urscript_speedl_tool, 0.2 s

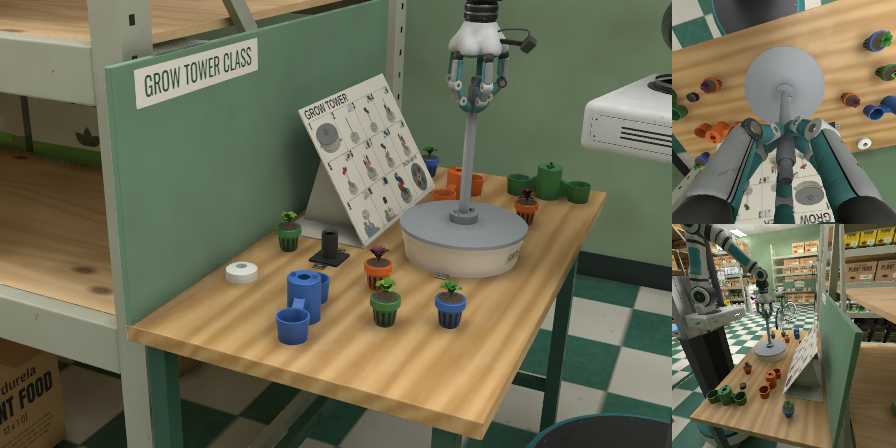R 261 349 1501, 0 100 0, -100 0 6, 16, tips 0 -12 146, 13 -5 147, 11 14 147, -10 14 146, -14 -4 147. Base. Camera 655, 1 37 93, 100 -2 0

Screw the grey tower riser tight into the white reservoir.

speedl(in_tool([0.004, 0.002, 0.000, 0.00, 0.00, 1.86]), a=5)
rq_move(237)
set_thumb([0.000, 0.054, -0.044])
set_index([-0.070, 0.024, -0.074])
set_middle([-0.043, -0.059, -0.072])
set_ring([0.047, -0.059, -0.068])
set_little([0.071, 0.025, -0.076])
set_base([0.000, 0.000, 0.00])
